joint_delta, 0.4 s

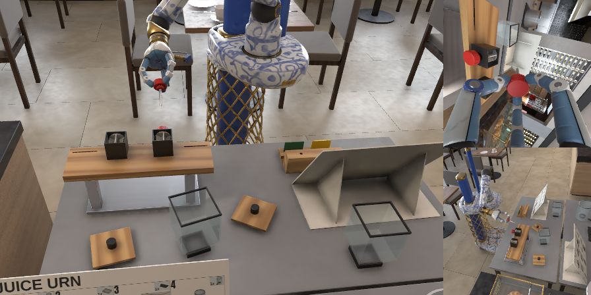R joints 57 39 -31 112 106 75 -123, 345 -489 326, 90 -25 -36, 26 -37 89, 30, tips 0 -22 145, 21 12 146, -20 12 146. Torso joints 589. Base. Camera 1341 -729 891, -72 32 -62, 38 92 3

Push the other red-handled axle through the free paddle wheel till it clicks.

R693696582315543667729485t500527484i464480473m535480473
